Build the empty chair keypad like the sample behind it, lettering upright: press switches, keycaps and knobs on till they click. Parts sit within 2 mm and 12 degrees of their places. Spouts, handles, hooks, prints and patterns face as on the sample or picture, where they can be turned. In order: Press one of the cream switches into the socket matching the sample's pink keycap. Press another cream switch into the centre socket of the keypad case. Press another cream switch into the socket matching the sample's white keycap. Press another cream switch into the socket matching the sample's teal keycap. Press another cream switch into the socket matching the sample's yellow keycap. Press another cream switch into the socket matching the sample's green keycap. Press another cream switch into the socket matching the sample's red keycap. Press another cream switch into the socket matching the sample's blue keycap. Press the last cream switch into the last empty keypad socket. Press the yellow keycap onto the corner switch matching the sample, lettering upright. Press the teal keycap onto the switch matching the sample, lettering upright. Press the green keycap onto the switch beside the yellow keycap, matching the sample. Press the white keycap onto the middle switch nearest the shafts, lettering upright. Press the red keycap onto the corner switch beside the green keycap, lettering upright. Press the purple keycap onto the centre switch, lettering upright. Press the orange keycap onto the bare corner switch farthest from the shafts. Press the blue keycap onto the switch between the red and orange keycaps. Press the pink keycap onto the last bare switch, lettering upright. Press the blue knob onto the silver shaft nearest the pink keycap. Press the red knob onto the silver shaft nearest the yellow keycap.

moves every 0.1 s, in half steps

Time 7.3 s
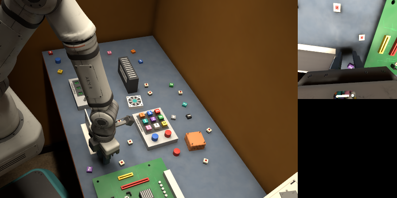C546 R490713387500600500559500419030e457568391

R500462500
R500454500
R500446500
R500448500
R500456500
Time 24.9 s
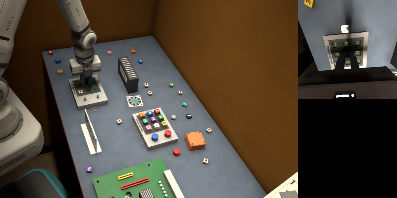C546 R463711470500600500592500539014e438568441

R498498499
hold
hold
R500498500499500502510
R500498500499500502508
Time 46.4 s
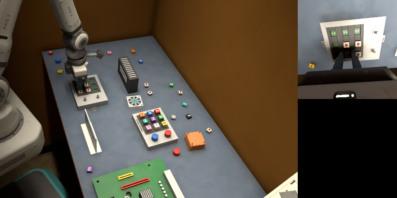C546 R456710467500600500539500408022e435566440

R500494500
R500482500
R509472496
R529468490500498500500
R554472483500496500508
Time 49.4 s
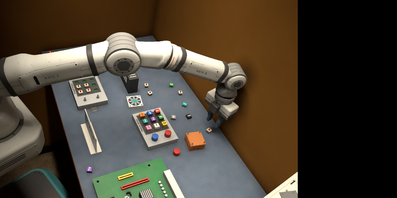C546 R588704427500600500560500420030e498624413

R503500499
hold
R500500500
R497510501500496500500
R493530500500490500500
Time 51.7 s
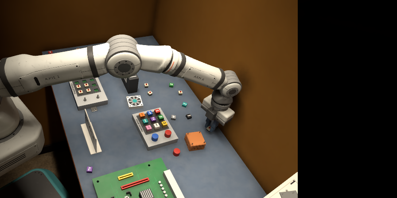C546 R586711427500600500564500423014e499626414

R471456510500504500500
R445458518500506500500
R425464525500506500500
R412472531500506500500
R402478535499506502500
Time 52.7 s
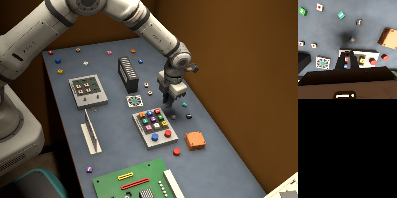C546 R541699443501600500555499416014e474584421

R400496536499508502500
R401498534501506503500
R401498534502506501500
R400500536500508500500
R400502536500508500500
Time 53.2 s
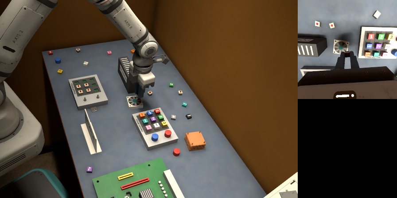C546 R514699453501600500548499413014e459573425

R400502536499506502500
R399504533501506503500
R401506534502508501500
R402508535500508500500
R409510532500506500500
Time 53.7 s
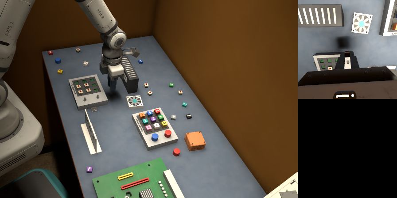C546 R487701462501600500543499410014e446567430

R421512527502506501500
R437514520501506503500
R453518516499504502500
R473520510500502500500
R491520504
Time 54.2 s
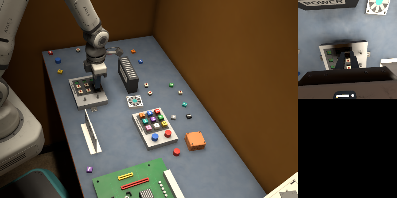C546 R474706466500600500539500408014e441566435

R500514500
hold
hold
hold
R500504500
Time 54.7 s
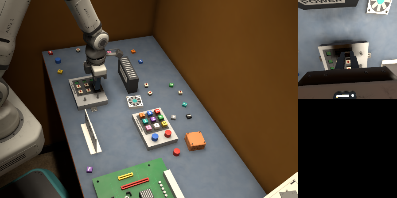C546 R474707466500600500539500408014e442567436

R500512500
R500518500
R500520500
R500514500
hold
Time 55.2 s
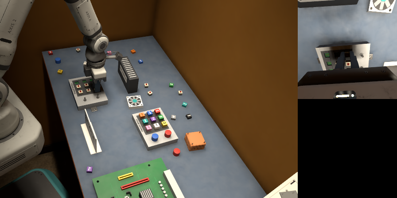C546 R474710466500600500539500408014e444569438

hold
R500512500
R500516500
R500522500
R500526500
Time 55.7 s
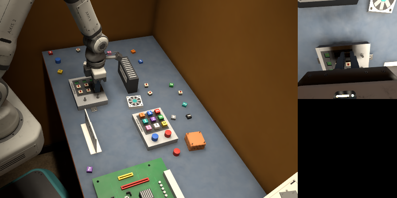C546 R474711466500600500539500408015e444569438

hold
hold
R500510500
R500500500
R500498500
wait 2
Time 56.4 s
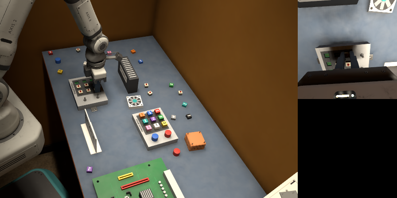C546 R474711466500600500539500408014e444569438

R500496500500500500510
R500496500500500500508
hold
hold
hold
hold
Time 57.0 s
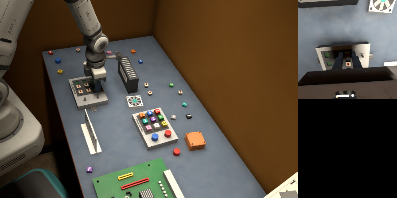C546 R474710466500600500539500408024e444569438

R500494500
R500482500
R504466500500502500500
R513454501500504500500
R533448503500506500508
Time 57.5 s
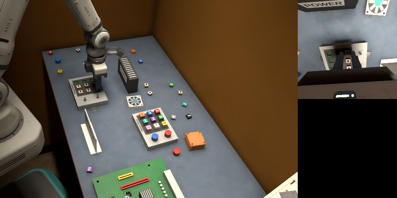C546 R476704466500600500538500407022e440566434

R557448506500508500500
R583454510500508500500
R598466512500508500500
R607478512499508502500
R611486513500508500500
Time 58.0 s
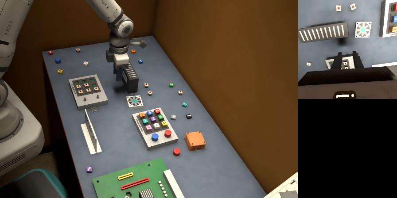C546 R498693469500600500531500405030e446567431

R613492514500508500500
R611498513498508499500
R611504513499508497500
R611510513501508498500
R610514514501508498500
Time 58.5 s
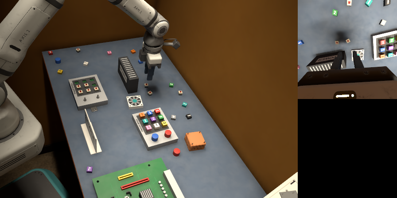C546 R528692473500600500524500403030e463580434

R610518514500508500500
R608522513500508500500
R608530511501508498500
R598536512501508498500
R584542511499508497500
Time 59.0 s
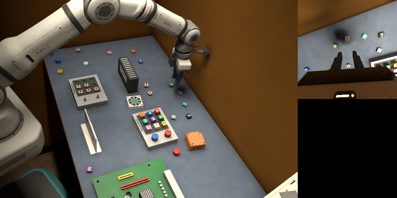C546 R557699476499600500516500401030e481603438

R564544510499508497500
R541544506501506498500
R521532503501504498500
R507514500
R500502500
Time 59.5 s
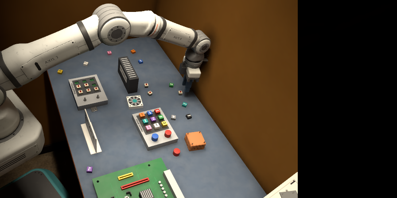C546 R567709477500600500512500401030e488618440

hold
hold
R483504497
R471510494
R477520496
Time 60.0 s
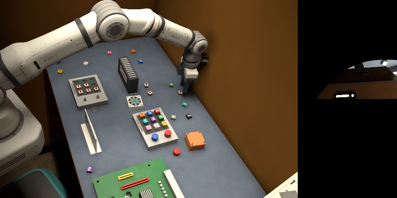C546 R564710477500600500512500401030e487614439

R491530499
R497530501
R500516500
R500504500
R500502500
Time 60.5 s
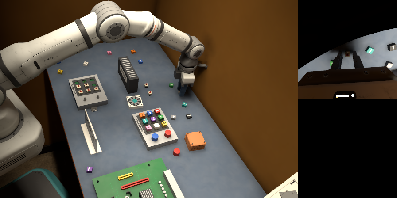C546 R563715477500600500512500401030e487616440

R500502500500498500470
hold
R500498500500500500500
hold
hold
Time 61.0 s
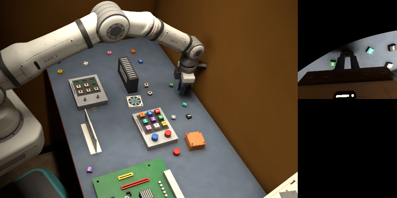C546 R563715477500600500512500401014e487616440

hold
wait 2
R498486499
R497472498
R484458500500498500500
R466454498500496500500
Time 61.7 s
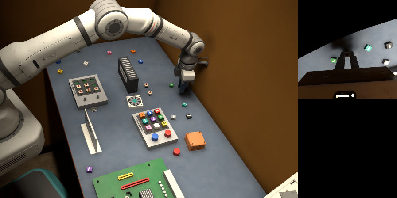C546 R561710477500600500513500401014e486612439

R441450497500494500500
R422450498500492500500
R406452498499492502500
R397456497499492502500
R394460498499492502500
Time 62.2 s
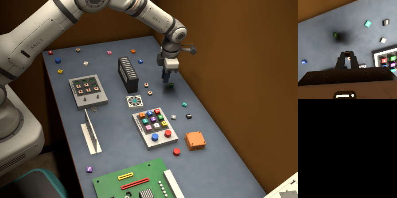C546 R540698476501600500519500402014e471589437

R394462495499492502500
R391468495502492501500
R391472495502492501500
R390478497499492502500
R390484497499492502500
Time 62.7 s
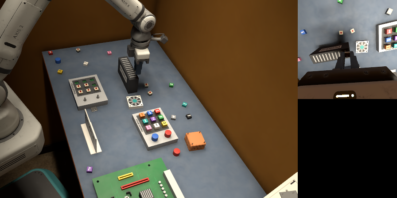C546 R511690475501600500527500404014e452572434

R388490496499492502500
R388496496499492502500
R390510497500492500500
R395524496500492500500
R413542497501492503500
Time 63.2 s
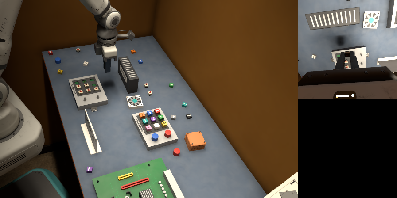C546 R481691474501600500534499406014e436563431

R434556498501492503500
R462560498500492500500
R482554499500494500500
R494540499
R498528499
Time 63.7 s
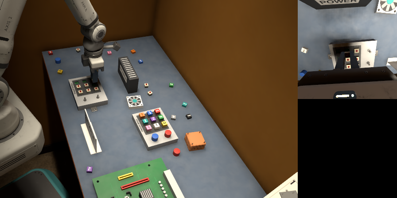C546 R471705473500600500539500408014e439567438

R500512500
hold
hold
R500500500
R500502500
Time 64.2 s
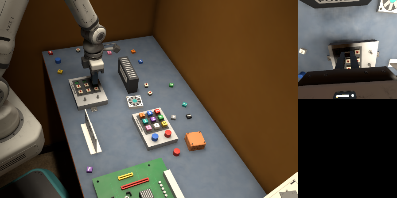C546 R471707473500600500539500408014e440568439

R500506500
R499512502
R499518502
R500520500
R500514500
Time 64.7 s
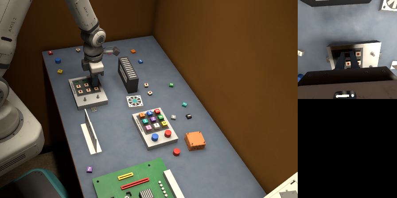C546 R471710474500600500539500408014e442570441

R500508500
hold
hold
R500510500
R500514500
R500518500
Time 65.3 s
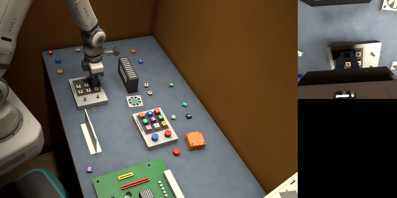C546 R471710474500600500539500408014e442570442

R500524500
hold
hold
hold
R500510500
R500500500
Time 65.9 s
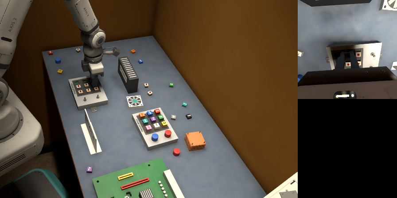C546 R471711474500600500539500408014e442570442

R500498500
R500496500
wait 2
R500496500500500500510
R500496500500500500508
hold
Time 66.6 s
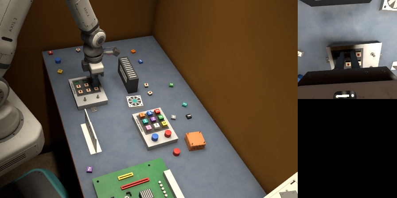C546 R471711474500600500539500408021e442570442

hold
R500494500
R500482500
R504466500500498500500
R514454499500496500500
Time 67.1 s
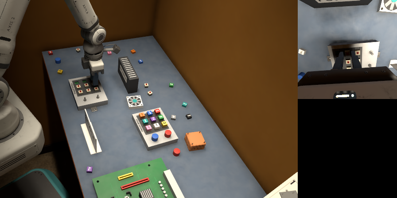C546 R471706474500600500540500408022e440568439

R533448499500492500508
R557446502500490500500
R580450503500490500500
R596458504500490500500
R604470501500490500500
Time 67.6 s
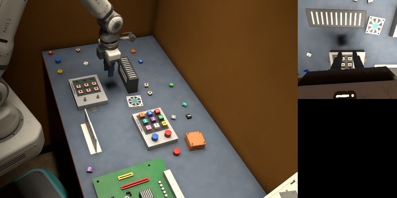C546 R488693474500600500547500412030e441566433

R608480502500490500500
R610492503500488500500
R610502503500488500500
R608516502498490499500
R604532501499490497500
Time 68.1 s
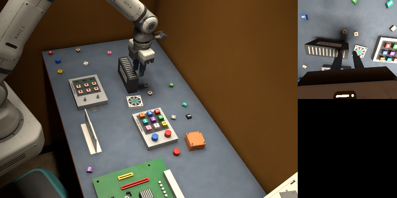C546 R518691475499600500556500417030e457575435

R587548503501490498500
R564562501500490500500
R541564501501490498500
R521558501501492498500
R507538500501494498500
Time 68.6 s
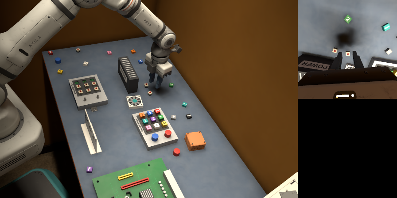C546 R533706475500600500563500423030e471590438

R500518500
hold
hold
hold
R486504489500504500500
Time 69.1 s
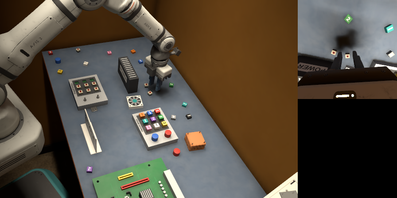C546 R533709475500600500564500424030e472591439

R473510479500508500500
R477520484
R490528494
R498528499
R500518500
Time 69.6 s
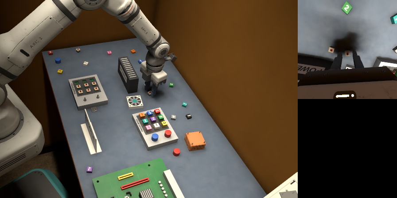C546 R529714472500600500562500421030e472591439

hold
hold
R500500500500502500470
hold
hold
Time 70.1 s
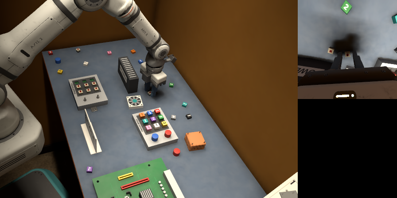C546 R530715472500600500561500421030e472591439

hold
hold
hold
hold
hold
R500486500
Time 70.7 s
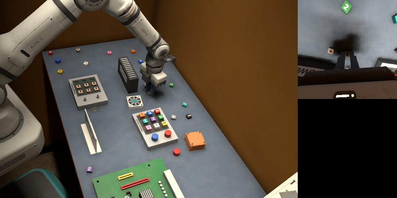C546 R530715472500600500561500421014e472591439

R500470500500498500500
R498454499500492500500
R496444500500484500500
R487432502499474502500
R476424505500468500500
